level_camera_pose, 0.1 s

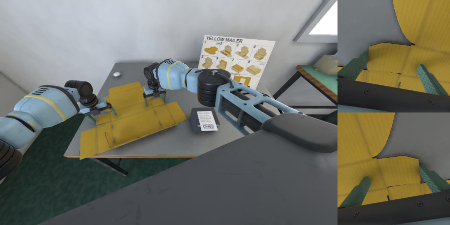R -85 520 487, -5 100 -2, 92 5 40, 103. L -362 518 366, 4 100 2, 92 -5 40, 102. Base. Head -21 52. Camera 538, 0 79 61, 100 0 0
R479630372495600498592505540103 L410630341504600502592495540102 B500500500 E500500

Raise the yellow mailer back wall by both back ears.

R476625371488599495591512540100 L412624342510599505591488539100
